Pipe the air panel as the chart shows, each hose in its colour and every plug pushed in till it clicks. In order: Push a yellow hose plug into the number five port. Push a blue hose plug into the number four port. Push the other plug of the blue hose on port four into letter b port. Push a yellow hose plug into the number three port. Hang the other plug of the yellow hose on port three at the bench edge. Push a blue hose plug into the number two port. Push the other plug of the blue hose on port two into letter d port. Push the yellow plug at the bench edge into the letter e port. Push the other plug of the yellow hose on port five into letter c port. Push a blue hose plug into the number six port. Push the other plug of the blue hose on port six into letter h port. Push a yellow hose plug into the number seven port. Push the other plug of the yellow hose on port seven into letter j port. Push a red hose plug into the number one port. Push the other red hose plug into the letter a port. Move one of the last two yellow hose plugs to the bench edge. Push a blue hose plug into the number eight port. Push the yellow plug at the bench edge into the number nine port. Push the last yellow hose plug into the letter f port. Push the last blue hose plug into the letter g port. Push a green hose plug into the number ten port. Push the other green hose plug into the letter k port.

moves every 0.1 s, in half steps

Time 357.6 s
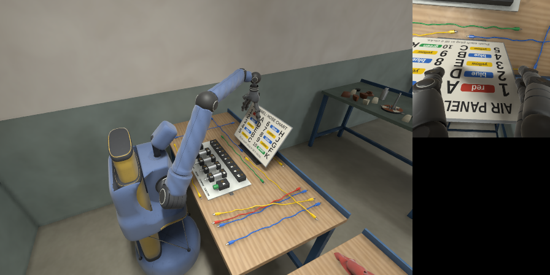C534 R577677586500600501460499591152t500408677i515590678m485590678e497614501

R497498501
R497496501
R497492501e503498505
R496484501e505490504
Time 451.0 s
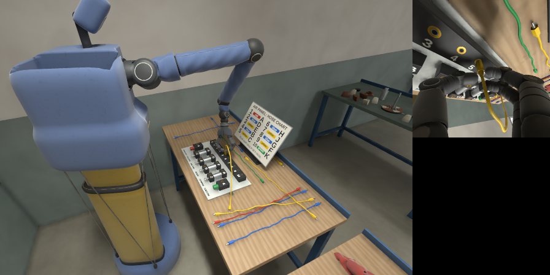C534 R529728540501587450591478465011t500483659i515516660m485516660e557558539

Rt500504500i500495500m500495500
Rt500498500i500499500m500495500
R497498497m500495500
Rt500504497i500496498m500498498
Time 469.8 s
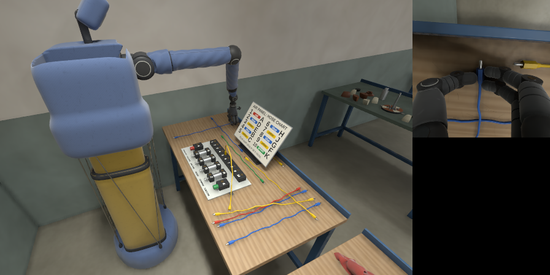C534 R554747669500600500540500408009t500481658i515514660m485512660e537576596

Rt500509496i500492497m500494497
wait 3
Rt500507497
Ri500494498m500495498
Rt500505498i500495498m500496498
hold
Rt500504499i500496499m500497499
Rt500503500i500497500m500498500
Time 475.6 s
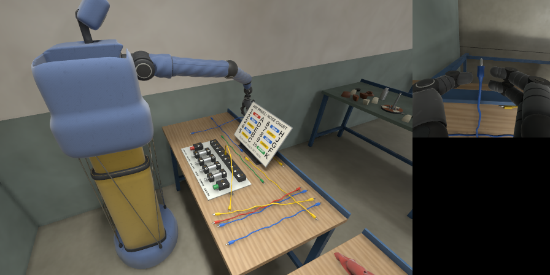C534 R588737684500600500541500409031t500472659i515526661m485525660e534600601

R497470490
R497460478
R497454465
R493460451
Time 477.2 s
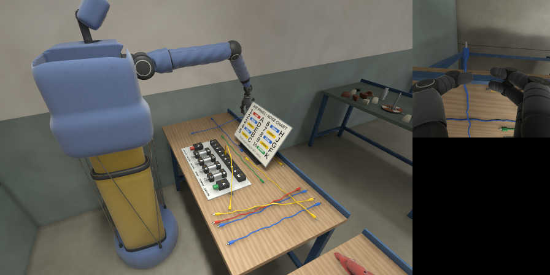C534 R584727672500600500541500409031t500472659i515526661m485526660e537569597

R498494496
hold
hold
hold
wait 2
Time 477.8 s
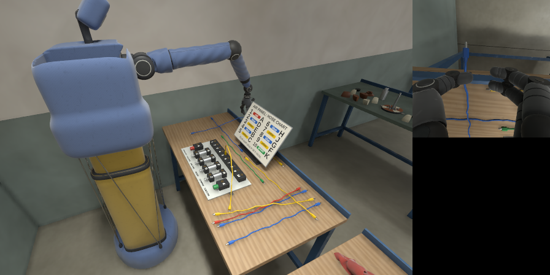C534 R584727672500600500541500409031t500472659i515526661m485526660e537569597

R503494510501500496500
R507494523503500487500
R508498532505502468500
R507500533507502449500
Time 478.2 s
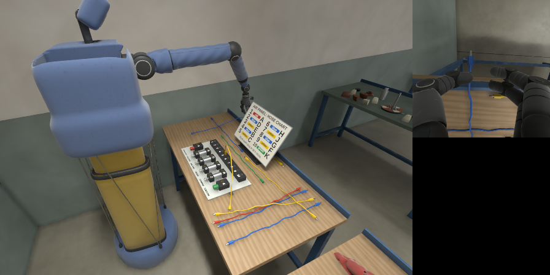C534 R587728678515599502540496408031t500472659i515526661m485526660e537571598

R504500531508502438500
R502502527509502436500
R501512528511502437500
R502520530510502439500
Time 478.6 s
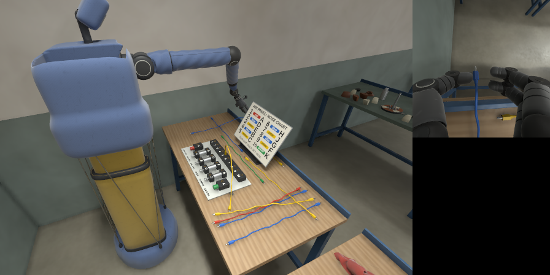C534 R589729684554584507534486407031t500472659i515526661m485526660e537578598

R500528520506502454500
R497530510504502472500
R496520502
R494506498502500494500
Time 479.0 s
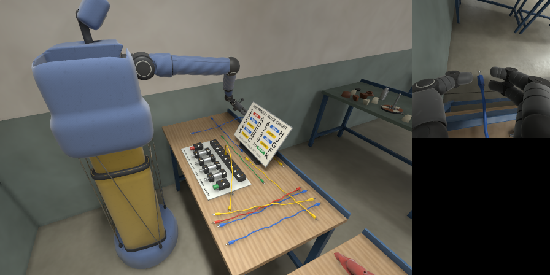C534 R589735687567573507530482406031t500472659i515526661m485526660e536594597

hold
hold
hold
hold
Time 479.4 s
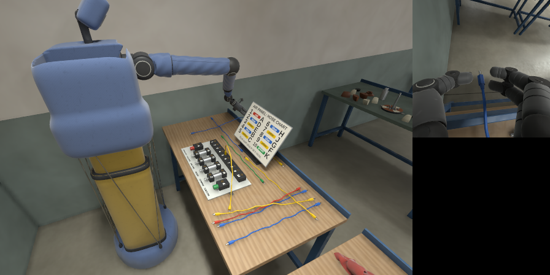C534 R589734687568573508530482406031t500472659i515526661m485526660e536595597

hold
R500498500
hold
hold
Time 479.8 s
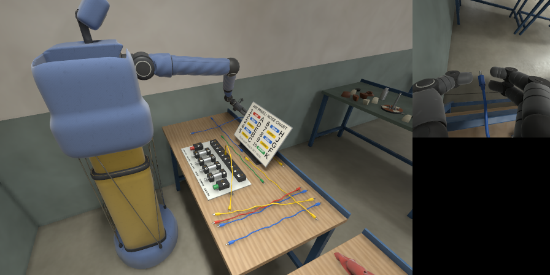C534 R589735687568573508530482406031t500472659i515526661m485526660e536595597

hold
R500496497
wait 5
R497494498
hold
hold
hold
R496506492e496514505
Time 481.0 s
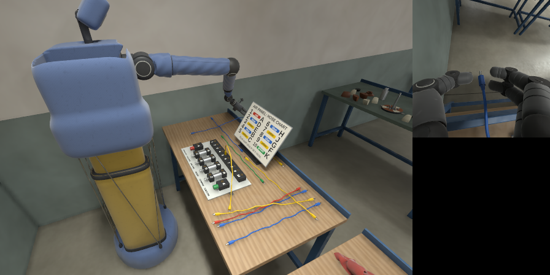C534 R589735687568573508530482406031t500472659i515526661m485526660e536595597

R496518489499498502500
R493522489499496504500
R494522488
R496518489
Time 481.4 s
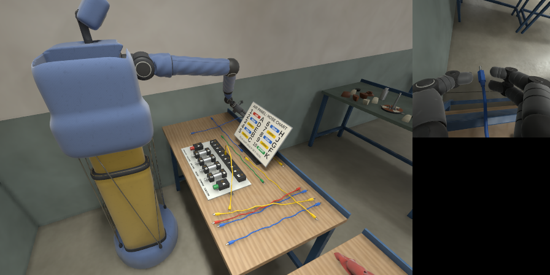C534 R588739686567574509532482407031t500472659i515526661m485526660e535596598

R495514491499500502500
hold
hold
hold
Rt500506500i500495500m500495500
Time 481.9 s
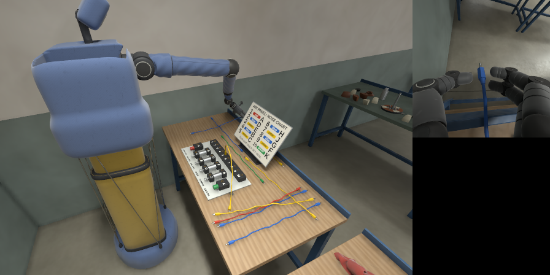C534 R588742685566575508532482407030t500473659i515526661m485525660e535598598

Rt500507500
Ri500494500m500494500
Rt500503499i500494499m500494499
Rt500502500i500494500m500494500
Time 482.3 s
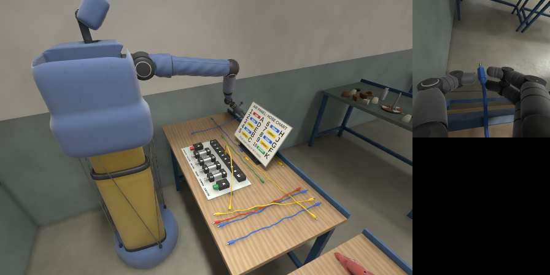C534 R588742685566575508532482407016t500480659i515518660m485518660e535598598

Rt500502500i500495500m500495500
Rt500503500i500495500m500495500
Rt500504500
Rt500504500
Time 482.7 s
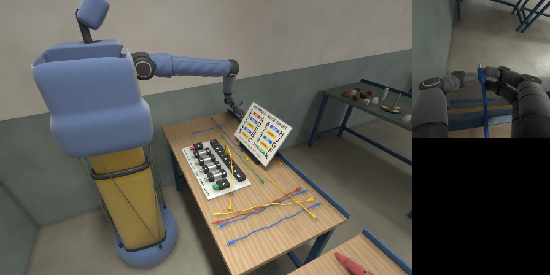C534 R588742685566575508532482407008t500482659i515513660m485513660e535598598

Rt500502498i500497499m500498499
Rt500508494i500492495m500493496
Rt500514490i500487492m500488493
Rt500512492i500488493m500491495
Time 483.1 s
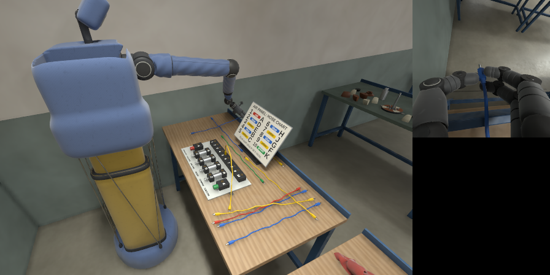C534 R588742685566575508532482407003t500485658i515514660m485507657e535598598

Rt500512494i500486493m500495498
Rt500509495i500488494m500498500
Rt500506497i500490495m500501502
Rt500504499i500491497m500502503
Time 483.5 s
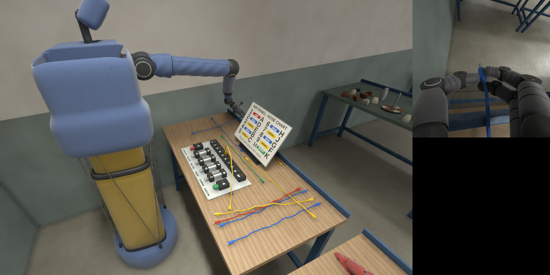C534 R588742685566575508532482407001t500486658i515514662m485504656e535598598

Rt500502499i500492497m500503503
Rt500502499i500493497m500503503
Rt500502499
hold
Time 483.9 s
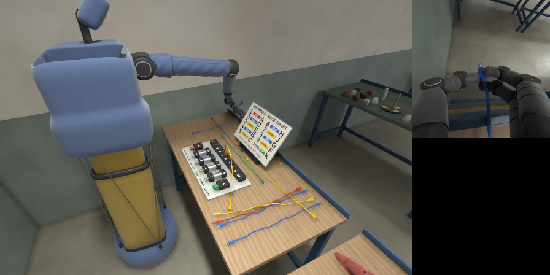C534 R588742685566575508532482407002t500486658i515514662m485505658e535598598

Ri500494497
Rt500502499m500503501
hold
Rt500501500
Rm500502501
